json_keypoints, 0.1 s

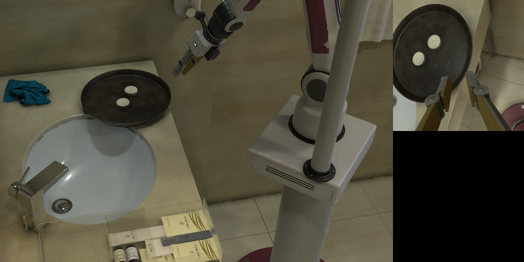R 470 39 930, 52 8 -85, -28 -93 -25, 25. Camera -396 1473 2131, 37 -66 -65, -86 -51 4
{"arm": {"points": [406.9, 29.1, 1032.0, 475.8, 59.6, 935.8, 463.3, 17.5, 924.3]}}

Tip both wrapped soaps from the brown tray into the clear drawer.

{"arm": {"points": [410.5, 21.3, 1026.9, 482.5, 53.0, 933.4, 469.9, 11.2, 920.7]}}
